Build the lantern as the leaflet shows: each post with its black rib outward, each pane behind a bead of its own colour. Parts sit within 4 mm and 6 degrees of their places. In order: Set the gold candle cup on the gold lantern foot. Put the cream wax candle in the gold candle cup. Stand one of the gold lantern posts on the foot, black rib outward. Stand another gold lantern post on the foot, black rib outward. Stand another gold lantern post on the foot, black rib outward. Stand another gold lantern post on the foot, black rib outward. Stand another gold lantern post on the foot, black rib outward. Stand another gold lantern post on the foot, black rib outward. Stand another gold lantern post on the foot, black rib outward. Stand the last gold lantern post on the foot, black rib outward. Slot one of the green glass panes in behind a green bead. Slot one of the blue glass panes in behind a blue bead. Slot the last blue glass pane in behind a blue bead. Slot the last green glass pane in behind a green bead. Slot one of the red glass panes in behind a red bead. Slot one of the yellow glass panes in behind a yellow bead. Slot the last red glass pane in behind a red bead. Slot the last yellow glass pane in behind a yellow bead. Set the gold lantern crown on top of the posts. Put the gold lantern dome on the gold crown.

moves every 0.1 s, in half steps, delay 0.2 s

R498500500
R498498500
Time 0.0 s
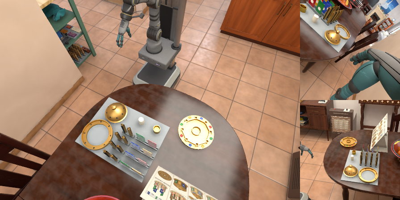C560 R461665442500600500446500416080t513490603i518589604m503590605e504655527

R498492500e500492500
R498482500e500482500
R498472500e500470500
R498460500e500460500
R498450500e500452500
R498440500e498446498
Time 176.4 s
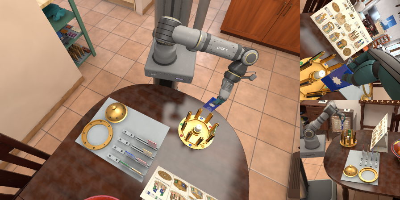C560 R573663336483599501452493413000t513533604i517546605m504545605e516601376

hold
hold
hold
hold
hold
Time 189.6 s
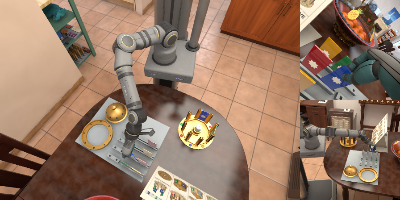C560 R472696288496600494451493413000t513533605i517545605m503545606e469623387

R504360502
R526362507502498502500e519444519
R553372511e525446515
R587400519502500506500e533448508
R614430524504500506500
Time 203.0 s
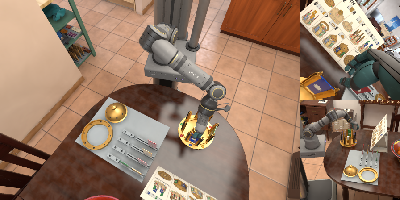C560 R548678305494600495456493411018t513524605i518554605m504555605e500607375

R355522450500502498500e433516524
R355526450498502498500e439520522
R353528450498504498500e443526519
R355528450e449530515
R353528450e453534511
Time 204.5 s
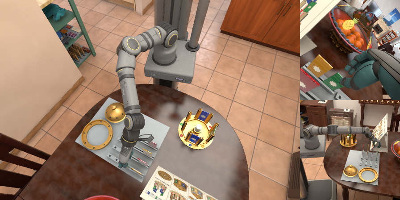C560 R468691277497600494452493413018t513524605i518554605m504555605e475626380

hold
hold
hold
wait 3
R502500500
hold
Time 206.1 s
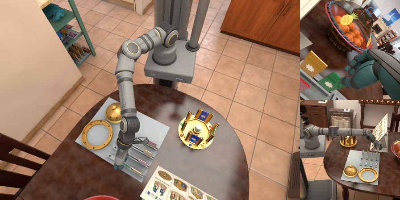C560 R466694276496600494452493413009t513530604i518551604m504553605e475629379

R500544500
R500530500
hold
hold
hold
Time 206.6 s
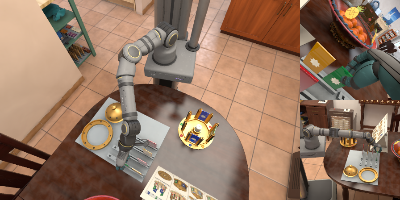C560 R466702276496600494451493413012t513527604i518552605m504552605e475632378

hold
Rt500502500i500498500m500498500
Rt500504500i500495500m500495500
Rt500504500
Rt500504500i500495500m500495500
Rt500504500i500495500m500495500
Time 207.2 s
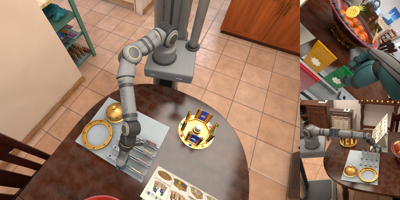C560 R466702276496600494451493413005t513530604i518548605m504548605e475632378

Rt500504500i500495500m500495500
Rt500501500i500497500m500500499
Rt500505498i500497498m500499499
Rt500507497i500497498
R500488500t500508497i500496498m500497499
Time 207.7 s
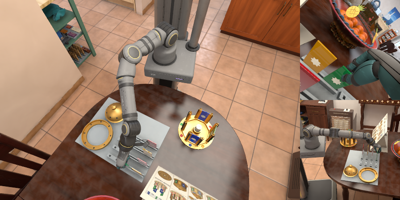C560 R466702276496600494451493413000t513532605i518544606m504545605e475632378

R500472500
R500450500
R498432502i499495498
R500408502e497462514
R502388504e497456518
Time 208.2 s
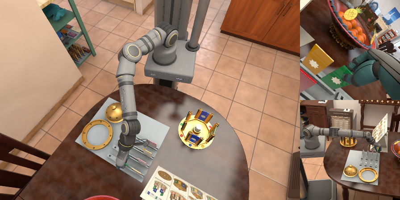C560 R466697276496600494451493413000t513533604i518544605m504545605e475629379

R517374511502494500500e497446526
R531370522502488500500e496436534
R548384537502476502500e489434547
R563404546502466502500
R571428552502456504500
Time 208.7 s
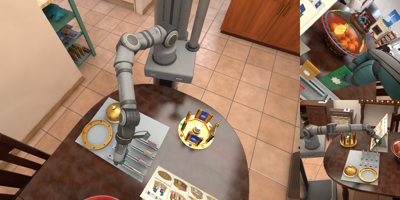C560 R469674279496600494455493411000t513533604i518544605m504545605e474619384

R575446556502452504500
R577462558502450504500
R577472558502450504500e477482551
R579480558502448504500
R580486560500448504500
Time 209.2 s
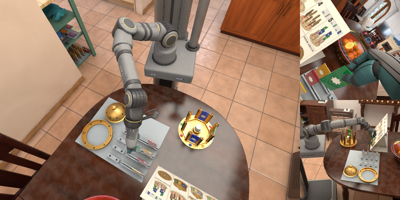C560 R483663289495600494484493402000t513533604i518544605m504545605e471610395

R582490559500448504500
R582492561500448504500
R582492559500448504500
R582492559500448504500e478516529
R582492559498450502500t501507498
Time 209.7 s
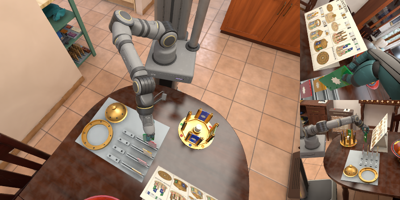C560 R499661301494599492519493402000t513533604i518544605m504545605e467609403

R582492559498450502500
R582492559498450502500
R580492560498448504500
R580492560498448504500
R580492560498448504500e486528499
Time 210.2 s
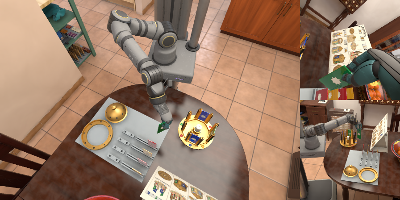C560 R515660312495599488550493414000t513533604i518544605m504545605e464612407

R582492559498450502500e488530493
R582492561498450502500
R584492563496450502500
R586492565496452502500
R590502565498460502500
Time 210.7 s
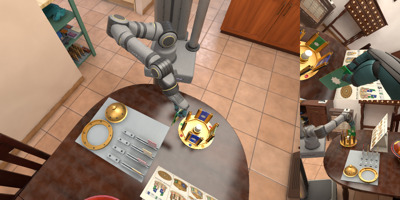C560 R531658324496599485576493436000t513533604i518544605m504545605e461617406

R586516563498470500500
R567532548500482500500
R544542534e503502490
R521534517e502504492
R508520508
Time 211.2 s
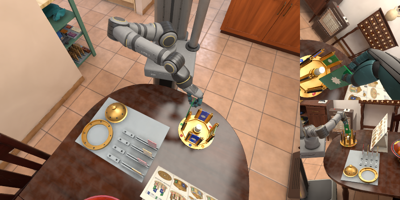C560 R546661334498599483587493452000t513533604i518544605m504545605e463617404

hold
hold
hold
hold
hold
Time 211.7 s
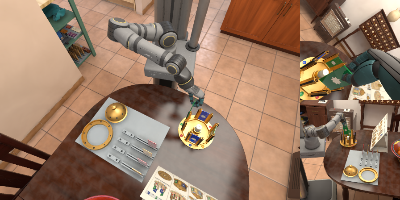C560 R547664335499599483588493452000t513533604i518544605m504545605e462617403

R498500498
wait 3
R498504498498500500500
R500510498496500500500
R500516498494500502500
R500518498
R500518498494498502500t502507498i500496499m500496498
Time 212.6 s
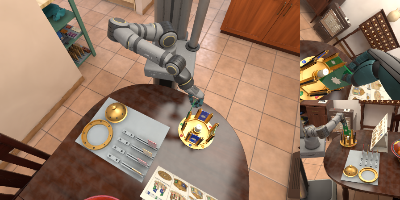C560 R547665335499598482588492452000t513533604i518544605m504545605e462617403

R500516498
R500512498
R498506500498500500500
hold
R498500500
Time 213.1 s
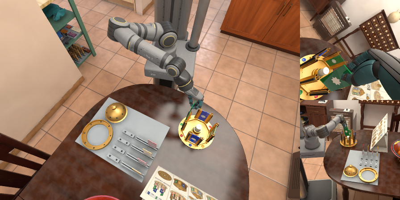C560 R547668335498598479588492453000t514533604i518545606m504544605e463617403

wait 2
R500500498502496500500
R500498498504492500500
R500498496508488500500
R500498496508486500500
R500500498506488500500
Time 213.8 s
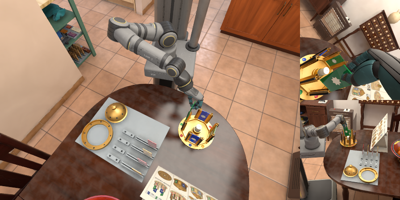C560 R547669335498598480589492455000t514533604i518545606m504544605e462619403

hold
R498500500
Rt500507498i499495498m500498499
hold
hold
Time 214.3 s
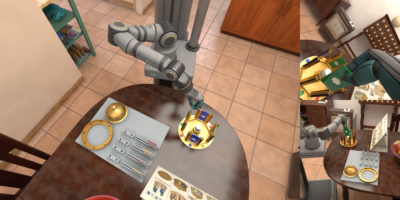C560 R547669334500599483591493460000t514533604i518545606m504544605e462621401

R500502500
R500504500
R500506504
R500506506
R502504506
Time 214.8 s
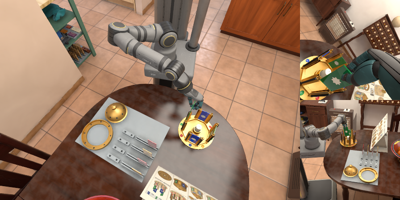C560 R547669334500599483591493460000t513533605i518545605m503544605e462621401

R502504506
R502504504
R500508502
R498512500
R498514498
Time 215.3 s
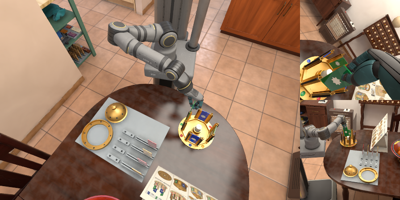C560 R547670336500598483592493460000t513533605i518545606m503544605e462621401

hold
R500506498
hold
hold
hold
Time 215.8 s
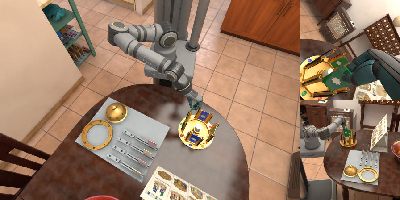C560 R547672335500599483592493460000t513533605i518545606m503544605e462621401

R493510490510502495500
R487522481518504491500
R485544477523504489500
R487562479521502489500t499507497e495554476
R491580486516500491500e497554478
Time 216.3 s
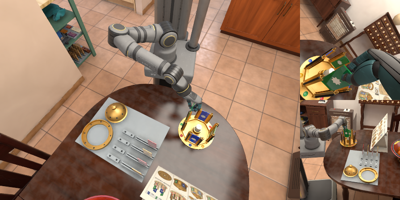C560 R546675333503599489591493458000t513533605i518545606m503544605e462624399

R496590492e497550482
R496590496504500498500
R498582498
R498564500
R500544500
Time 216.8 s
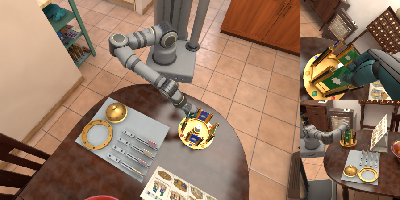C560 R545690332507600496590492458000t513533604i518544605m503544605e461632396

R498526500
hold
hold
hold
hold
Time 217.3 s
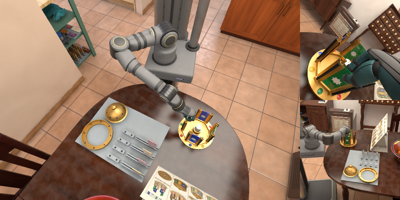C560 R545697332507600496590493458000t513533604i518544605m503544605e461635394

Rt500504499i500498499m500499500
Rt499500500i500499500m500499500
Rt500499500i500501500m500501500
Rt500498500i500502500m500502500
Rt500498500i500503500m500503500
Rt500497500i500503500m500503500
Rt500493500i500508500m500508500
Rt500495500
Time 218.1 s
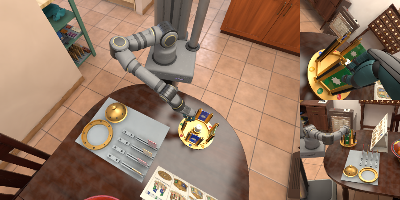C560 R545697332507600496590493458003t512530604i518547606m503546605e461635394

hold
hold
hold
Rt500499500
R500488500
R500466500
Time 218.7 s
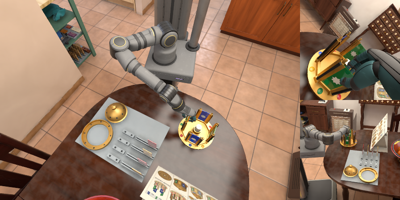C560 R545697332507600496590493458017t512525604i518554606m503554605e461635394

R500436500e497484510
R498408500
R494394496500508500500
R487398491502520500500
R477420483502532500500
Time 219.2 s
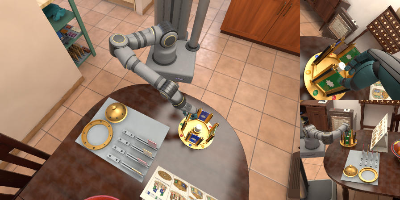C560 R545685332506600496590493457018t512524604i518554606m503554605e461631396

R465450478502542498500
R458478472500548498500e504450532
R454498471500550500500e506450530
R454510469500552500500e513448523
R452514469500552500500
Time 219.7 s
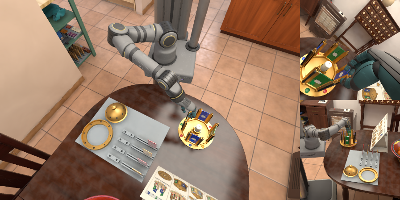C560 R539676328506600495576493435018t512524604i518554606m503554605e462621402

R452516469500552500500
R452516471500552500500
R454518471500552500500
R454518471500552502500e536448496
R454516469500552502500
